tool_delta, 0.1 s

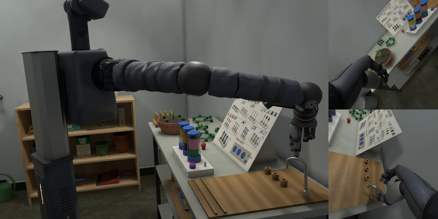R 408 331 875, 0 100 0, 36 0 93, 33, tips 15 23 125, 24 70 125, 6 71 125, -10 40 66, -21 39 60. L -281 190 1731, 0 100 0, -99 0 13, 0, tips 15 -42 124, 23 -51 125, 6 -51 125, -10 -41 60, -21 -41 55. Base. Camera 502, -1 20 98, 100 5 0

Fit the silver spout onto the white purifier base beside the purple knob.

R500501506500500501494t500506500i500495500m500495500l500500500 L500500500t500496499i499502499m500502499r500500500l501501500 B500500500
